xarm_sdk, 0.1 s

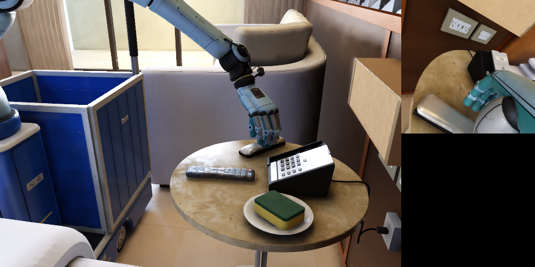R 52 814 586, 0 0 -100, 70 72 0, 59, tips 18 18 148, 25 94 150, 4 94 149, -15 95 145, -33 98 130. Camera 1020 824 1013, -90 -19 -40, -20 98 -2
arm.set_servo_cartesian([52.3, 813.8, 586.0, -179.9, 0.1, 135.7])
arm.set_gripper_position(438)
arm.move_thumb(18.0, 17.6, 147.9)
arm.move_index(25.1, 94.2, 149.7)
arm.move_middle(4.4, 94.3, 149.3)
arm.move_ring(-14.8, 95.0, 144.6)
arm.move_little(-32.7, 97.8, 130.1)

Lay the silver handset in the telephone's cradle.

arm.set_servo_cartesian([53.5, 813.0, 568.0, -179.9, 0.0, 135.5])
arm.set_gripper_position(314)
arm.move_thumb(18.0, 26.7, 147.9)
arm.move_index(25.1, 84.5, 149.7)
arm.move_middle(4.4, 84.5, 149.3)
arm.move_ring(-14.8, 85.9, 144.6)
arm.move_little(-32.7, 88.5, 130.1)
